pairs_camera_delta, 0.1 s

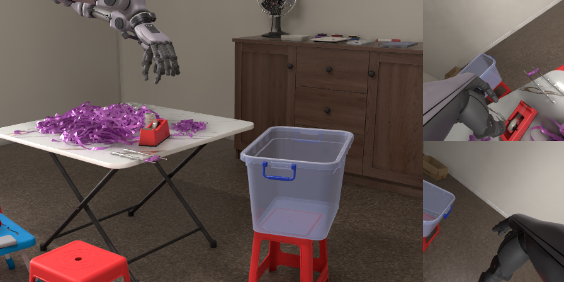R -151 -212 1750, 1 97 25, 77 16 -62, 96, tips 15 -12 123, 26 105 124, 5 106 125, -16 106 122, -40 102 103. L -217 -231 2182, -12 95 29, -83 -26 49, 24, tips 15 -17 125, 23 -70 126, 5 -43 74, -11 -40 66, -27 -37 60. Base. Camera 1114, -1 -97 -25

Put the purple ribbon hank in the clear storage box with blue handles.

R: position x=+0 y=+0 z=+0 | L: position x=-9 y=+22 z=-13 rotation rx=+0.9 ry=-2.9 rz=+1.4 grip=-10 thumb thumb_x=+0 thumb_y=-9 thumb_z=+0 index index_x=+0 index_y=+4 index_z=+0 middle middle_x=+0 middle_y=+0 middle_z=+0 ring ring_x=+0 ring_y=+0 ring_z=+0 little little_x=+0 little_y=+0 little_z=+0
